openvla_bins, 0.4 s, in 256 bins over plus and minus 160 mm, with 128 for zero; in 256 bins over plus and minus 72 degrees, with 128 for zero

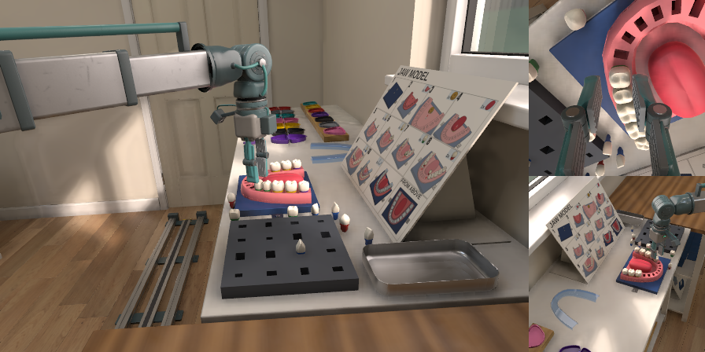R -15 -7 747, 7 93 36, 50 -34 80, 28. Base. Camera 338, -6 -93 -36

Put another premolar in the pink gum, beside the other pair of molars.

110 137 97 132 181 149 81 128 128 128
